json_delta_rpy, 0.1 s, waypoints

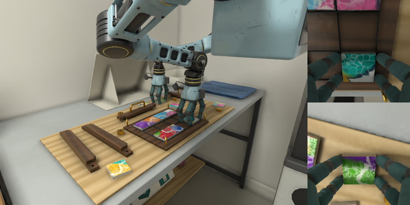R 529 -182 22, 0 0 -100, 26 -97 0, 47, tips 19 -31 131, 19 32 131, -19 32 131, -19 -32 131. L 271 -80 31, 0 0 -100, -1 -100 0, 51, tips 19 33 130, 19 -34 131, -19 -34 131, -19 33 131. Base. Camera -76 490 332, 65 -68 -34, -72 -69 -1

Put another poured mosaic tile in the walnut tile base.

{"right": {"position": {"x": -0.1, "y": 0.1, "z": 0.0}, "rotation": {"roll": 0.3, "pitch": -0.4, "yaw": -0.5}, "grip": 0.30, "thumb": {"thumb_x": 0.0, "thumb_y": 2.6, "thumb_z": -0.1}, "index": {"index_x": 0.0, "index_y": -6.7, "index_z": -1.1}, "middle": {"middle_x": 0.0, "middle_y": -6.5, "middle_z": -1.1}, "ring": {"ring_x": 0.0, "ring_y": 6.5, "ring_z": -1.1}}, "left": {"position": {"x": 0.8, "y": 0.6, "z": 9.6}, "grip": 0.52, "thumb": {"thumb_x": 0.0, "thumb_y": 4.6, "thumb_z": 0.0}, "index": {"index_x": 0.0, "index_y": -4.0, "index_z": 0.0}, "middle": {"middle_x": 0.0, "middle_y": -4.0, "middle_z": 0.0}, "ring": {"ring_x": 0.0, "ring_y": 4.9, "ring_z": 0.0}}, "base": {"forward": 0.5, "left": 0.1, "turn_left": 0.0}}
